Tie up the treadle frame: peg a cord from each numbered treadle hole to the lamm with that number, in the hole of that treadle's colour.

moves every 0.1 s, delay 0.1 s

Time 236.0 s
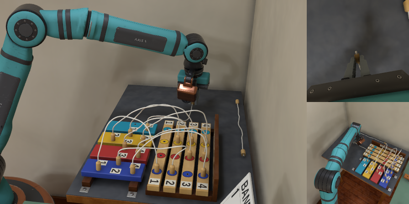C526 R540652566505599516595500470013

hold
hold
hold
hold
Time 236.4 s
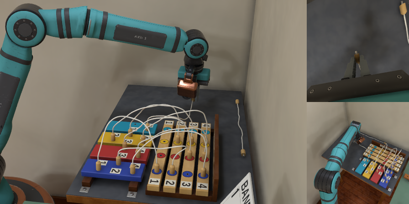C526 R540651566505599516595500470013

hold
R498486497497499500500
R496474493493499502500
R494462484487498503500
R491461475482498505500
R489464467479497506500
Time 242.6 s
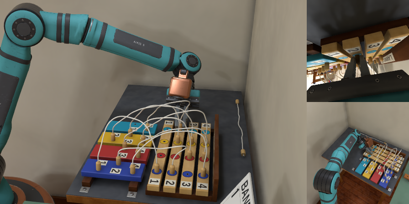C526 R523650511487562423599500483014

hold
hold
R500496503501498500500
R500489506502494500500
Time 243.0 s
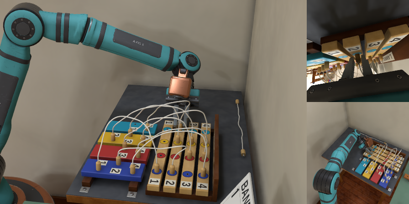C526 R523650511488562422599500484021

R501483509504488500500
R502478510505483500500
R505479508507480501500
R507482505507478501500
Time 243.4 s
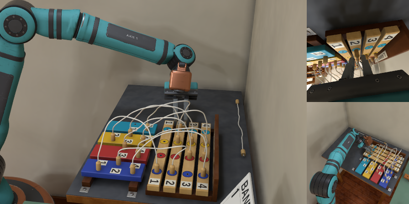C526 R524643514501566425600501503021

R509486501507478502500
R509488498507478502500
R510490497507478503500
R510491497506478503500
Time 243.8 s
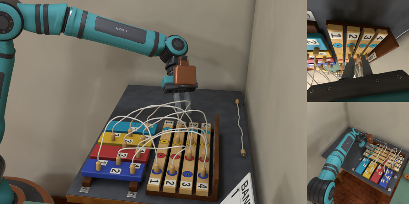C526 R527640514516572433596503526021

R511491497506477503500
R511492496506478503500
R511493495506478504500
R511494495505478505500
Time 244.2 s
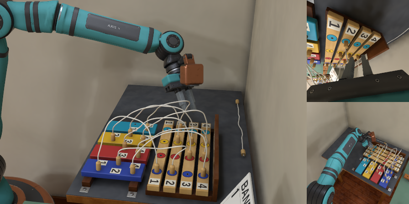C526 R532637513531579446583504555021

R511495495505478505500
R511495495505478505500
R511495495504478505500
R511496495504477506500
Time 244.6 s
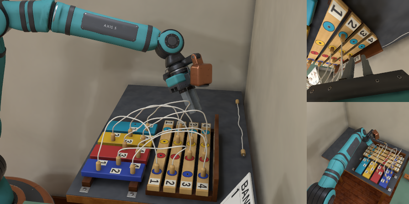C526 R536636511537583459568506573021

R511497495503478506500
R511497495503478507500
R511498494502478507500
R512497494502478507500
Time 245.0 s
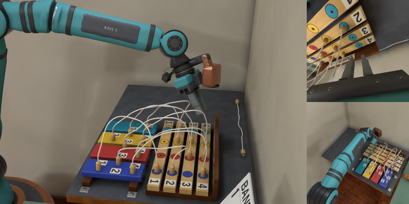C526 R541635509539588473544507589021

R512497494501478507500
R512497495501478507500
R512499495500478507500
R511499495500478507500
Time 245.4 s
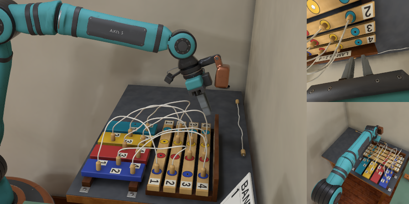C526 R546635506536592486514509599021

R511499495499478507500
R511499495498478507500
R512499494498478507500
R512499494498478507500
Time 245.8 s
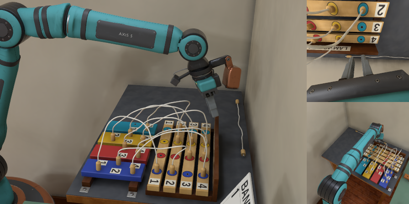C526 R550635505531595493489511599021

R512500494497478506500
R511500494496478506500
R511500495496478506500
R511501495496478506500
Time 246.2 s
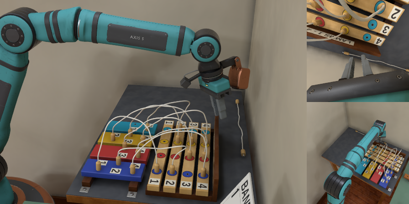C526 R555636502524597498458513590021

R511502494495478506500
R511502494495478505500
R511502494494478505500
R511503495494478504500
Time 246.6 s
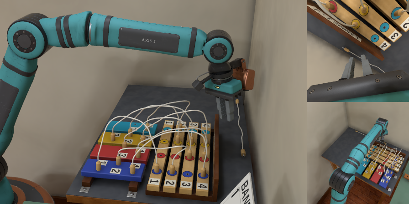C526 R559637500518598498437514577021

R510504495494478504500
R510504495493479503500
R510505495493479503500
R510505495493479502500
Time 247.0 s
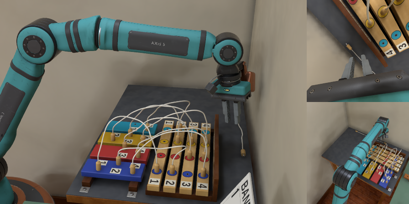C526 R564639498514599494416516552021

R510507495493478502500
R509508495493478502500
R507509497493480501500
R504510498494484500500
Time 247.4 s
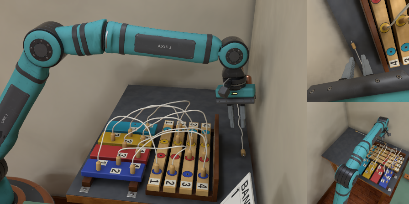C526 R567642496514598490406517530021

R501509499496489500500
hold
R499501500
hold
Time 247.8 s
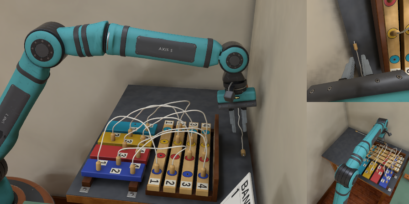C526 R568645496515598487403517517021

hold
R500506497501500498506
R502515492502499497500
R504523488503499496500
R505526486504499496500
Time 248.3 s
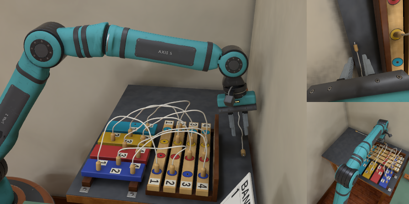C526 R569650494518598489403520516027

R504526489504499496500
R504522492
R503517496
R502512498
